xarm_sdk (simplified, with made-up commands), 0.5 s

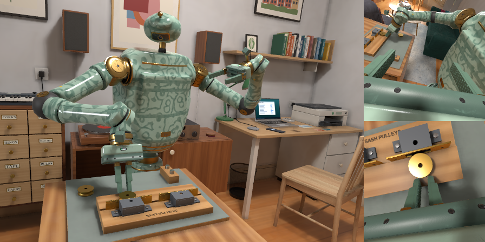R 516 -404 52, 46 -13 -88, -26 -97 0, 15. L 377 90 359, -24 -91 -33, -97 21 10, 110. Camera 1118 -725 403, -74 63 -21, 63 77 8
right.set_servo_cartesian([515.7, -403.9, 52.5, 179.8, -28.2, -15.0])
right.set_gripper_position(113)
left.set_servo_cartesian([377.0, 90.4, 358.8, 162.9, -69.6, -86.4])
left.set_gripper_position(850)

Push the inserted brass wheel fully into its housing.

right.set_servo_cartesian([555.1, -414.7, 52.9, 179.9, -28.6, -15.0])
left.set_servo_cartesian([377.4, 90.3, 358.7, 162.9, -69.6, -86.4])
